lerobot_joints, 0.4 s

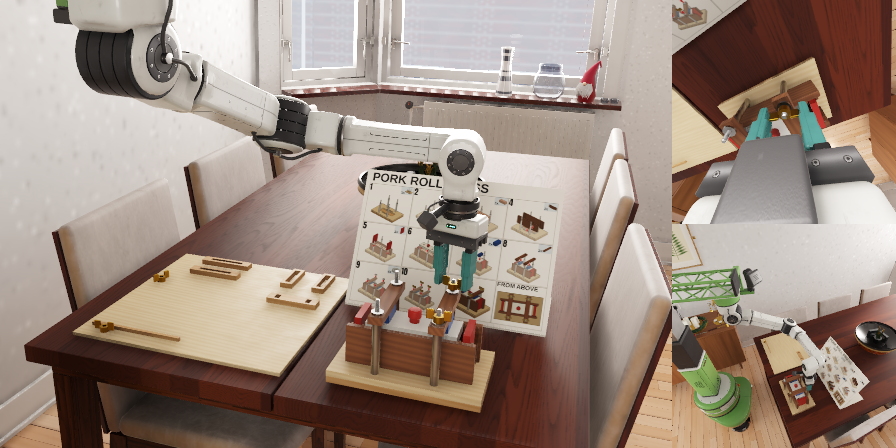R joints -8 65 86 78 -65 -88 -70, 760 -308 168, 0 0 -100, 2 -100 0, 41. Torso joints 521. Base. Camera -343 -820 694, 77 54 -33, 58 -82 2
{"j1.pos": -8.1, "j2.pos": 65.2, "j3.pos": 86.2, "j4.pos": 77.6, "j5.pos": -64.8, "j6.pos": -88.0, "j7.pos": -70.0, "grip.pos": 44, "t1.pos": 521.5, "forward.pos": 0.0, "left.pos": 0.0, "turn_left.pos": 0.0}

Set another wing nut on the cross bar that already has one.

{"j1.pos": -7.9, "j2.pos": 69.1, "j3.pos": 91.2, "j4.pos": 77.2, "j5.pos": -69.8, "j6.pos": -84.1, "j7.pos": -25.0, "grip.pos": 34, "t1.pos": 519.5, "forward.pos": 0.0, "left.pos": 0.0, "turn_left.pos": 0.0}
